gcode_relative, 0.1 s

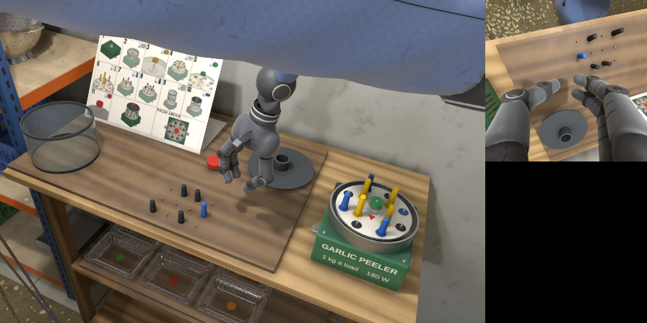R 629 -224 135, -12 16 -98, -10 98 17, 22, tips 0 -23 177, 15 22 178, -15 21 178. Camera 114 -702 752, 57 53 -63, 72 -69 7

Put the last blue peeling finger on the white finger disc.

G91 G1 X-14.2 Y13.8 Z-7.6 A0.4 B-0.2 C-1.6 S21.8
